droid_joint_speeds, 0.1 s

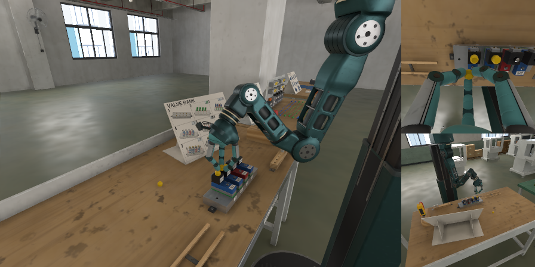R joints -20 7 131 16 -100 163, 390 148 141, 1 0 -100, -69 -72 -1, 15, tips 0 -14 152, 15 9 152, -14 8 152. Torso joints 750. Base. Camera 259 717 493, 31 -87 -38, -94 -34 1

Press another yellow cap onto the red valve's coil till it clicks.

[0.81, -0.17, 0.33, 0.15, -0.22, -0.13, 1.00, 0.000, 0.000, 0.000, 0.000, 0.000, 0.000, 0.000, 0.000, 0.000, 0.000, 0.000, 0.000, 0.00]
